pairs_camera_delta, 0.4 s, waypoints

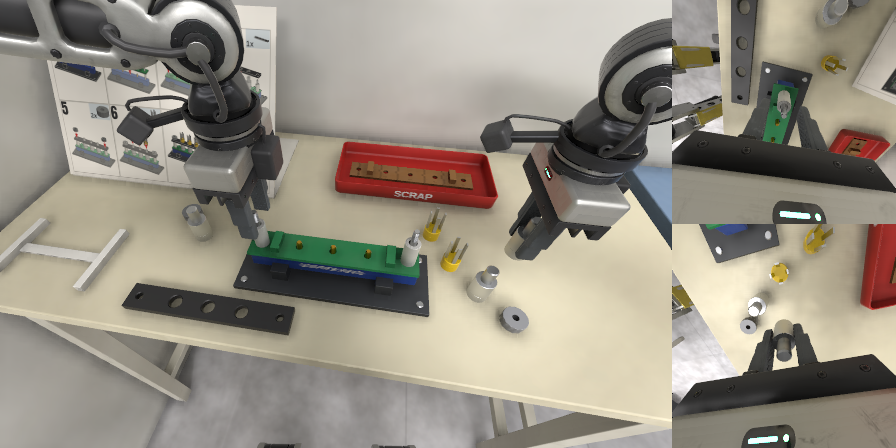R 242 20 391, 0 65 76, 16 -75 64, 27. L -104 -11 391, 0 65 76, 16 -75 64, 39. Base. Head 1 49. Camera 1250, 0 -65 -76

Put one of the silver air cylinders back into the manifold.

R: position x=-134 y=-45 z=-46 rotation rx=-0.1 ry=+0.0 rz=+0.0 grip=-27 | L: position x=-110 y=-27 z=+50 rotation rx=-0.1 ry=+0.1 rz=-0.1 grip=+11 | base forward=+0 left=+0 turn_left=+0.0
